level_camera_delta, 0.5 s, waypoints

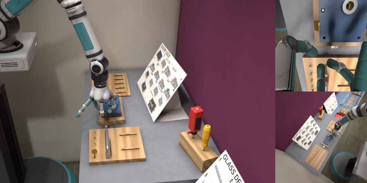R -158 808 1157, 0 100 0, 69 0 -72, 27, tips 0 -25 133, 113 -36 129, 12 16 133, -12 16 133, -113 -37 129. Base. Camera 1713, 1 51 86, 100 -2 0

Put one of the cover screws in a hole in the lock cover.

R476516428500569500491t500507500i499500500m498498500r502499500l501500501 B500500500
